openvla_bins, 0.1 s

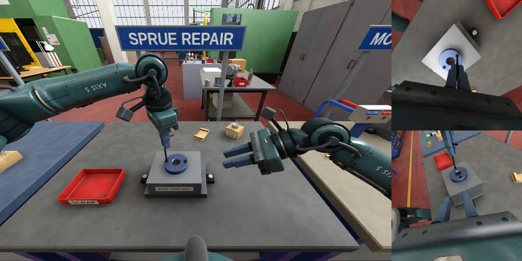R 90 79 365, -82 34 46, 23 -54 81, 30. L -92 39 402, 1 82 58, -55 -48 69, 4. Base. Head 0 34. Camera 441, 0 -82 -57

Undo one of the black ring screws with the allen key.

128 128 128 128 128 128 69 127 128 129 129 102 111 0 128 128 128 128 128
